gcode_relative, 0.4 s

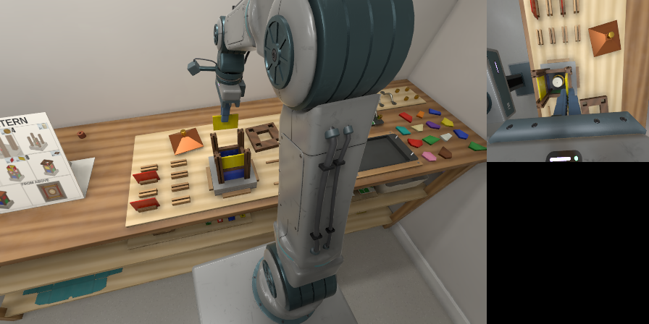R 499 36 258, 0 15 -99, 100 -6 -1, 3. Camera -4 128 682, 60 -18 -78, -29 -96 0

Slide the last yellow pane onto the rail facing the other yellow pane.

G91 G1 X1.8 Y-3.0 Z-5.5 A0.0 B0.0 C0.0 S0.0
